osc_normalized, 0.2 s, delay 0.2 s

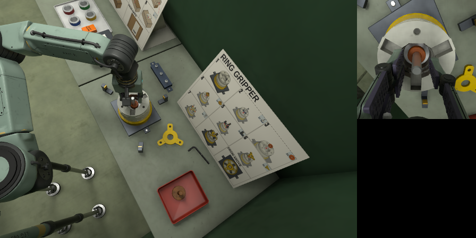R 581 135 120, 0 0 -100, 92 -39 0, 37. Base. Camera 537 -190 760, 24 27 -93, 90 -42 11

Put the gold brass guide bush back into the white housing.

[0.000, 0.000, 0.118, 0.000, 0.000, 0.000, 0.38, 0.000, 0.000, 0.000]
